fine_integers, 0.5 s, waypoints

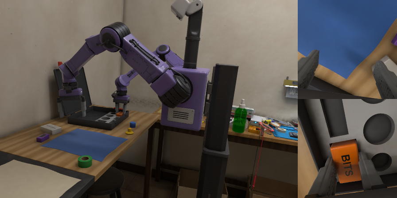R 491 -230 831, 0 0 -100, 100 6 0, 39. L 555 181 916, -10 -1 -100, 93 36 -10, 94. Base. Camera -71 1024 1226, 28 -94 -21, -95 -30 7
49108,-22953,83051,21497,22890,38,3906,55506,18103,91552,-17338,-25315,1027,9400,0,0,0

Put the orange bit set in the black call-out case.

49056,-22872,83188,21499,22892,19,18,64226,26327,88552,-20893,-23448,177,9400,16,1,-6
